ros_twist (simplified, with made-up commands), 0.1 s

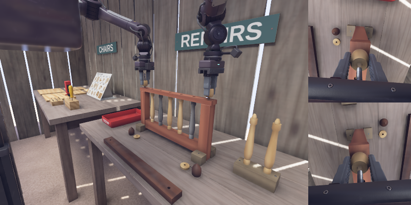R 539 -271 298, -1 0 -100, -100 7 1, 33. L 569 149 299, 0 0 -100, 100 -7 0, 33. Base. Camera -38 -539 406, 68 69 -25, 71 -71 0

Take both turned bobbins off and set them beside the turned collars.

right_twist: {linear: {x: -0.001, y: 0.000, z: 0.193}, angular: {x: 0.00, y: 0.00, z: 0.00}}
right_gripper: {position: 0.000}
left_twist: {linear: {x: -0.002, y: 0.001, z: 0.192}, angular: {x: 0.00, y: 0.00, z: 0.00}}
left_gripper: {position: 0.000}
cmd_vel: {linear: {x: 0.000, y: 0.000}, angular: {z: 0.00}}
